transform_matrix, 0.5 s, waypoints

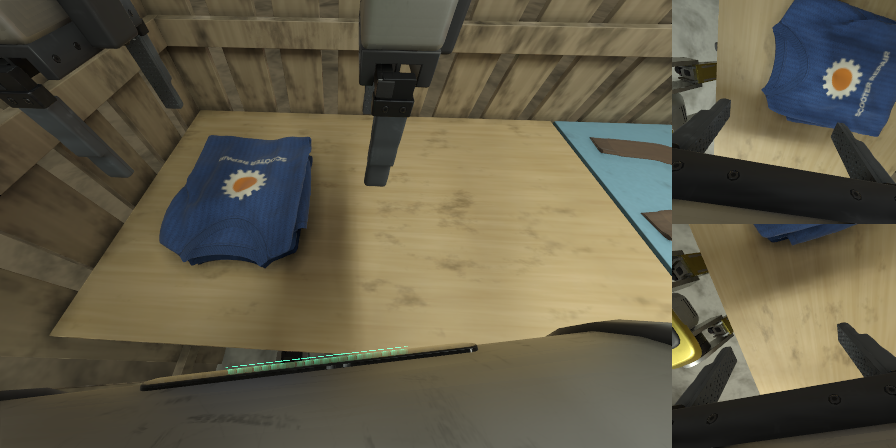R 314 -68 1112, 0 1 -100, 99 -15 0, 110. L 352 179 1112, 0 0 -100, 99 -15 0, 110. Base. Head -6 57. Camera 109 -7 1261, 54 -5 -84, -10 -99 0
right matrix: 0.152 0.988 -0.003 0.314 0.988 -0.152 0.006 -0.068 0.005 -0.004 -1.000 1.112; gripper: 0.110
left matrix: 0.149 0.989 0.003 0.352 0.989 -0.149 0.002 0.179 0.003 0.003 -1.000 1.112; gripper: 0.110
base: 0.000 0.000 0.000
head: -0.100 1.000

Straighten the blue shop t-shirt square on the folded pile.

done
